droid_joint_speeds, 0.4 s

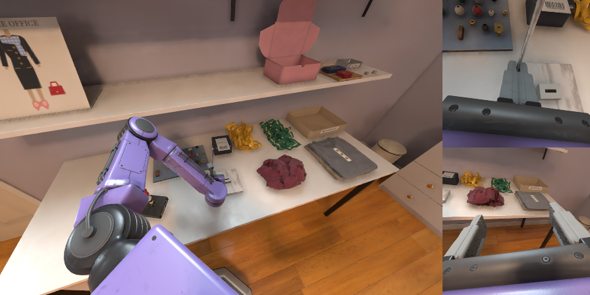R joints 3 10 -103 126 46 140 -119, 317 -460 1159, 84 53 -12, 53 -76 38, 94. L joints 98 51 39 126 -16 110 100, 460 328 910, 62 55 -56, 64 -77 -5, 3. Torso joints 827. Head 34 45. Camera 118 45 1545, 59 40 -71, 56 -83 0

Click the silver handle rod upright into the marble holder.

[0.00, 0.00, 0.00, 0.00, 0.00, 0.00, 0.00, 0.00, -0.06, -0.16, 0.01, -0.05, -0.11, 0.24, 0.10, 1.00, -0.001, 0.00, 0.00]
